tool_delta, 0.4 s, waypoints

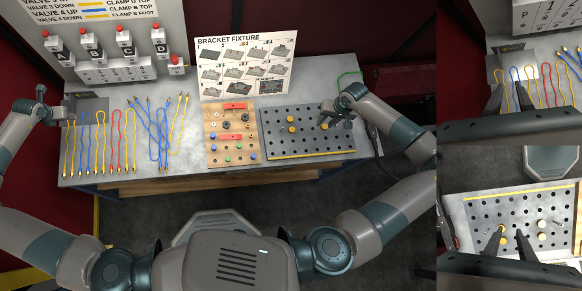R 466 1099 438, 0 100 1, -99 0 17, 38. L -610 1091 454, -3 95 31, 99 0 10, 34. Base. Camera 1199, 1 96 29, 100 -2 0

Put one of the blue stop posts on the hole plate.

R589639494500501499500 L500500500500500500500 B500500500
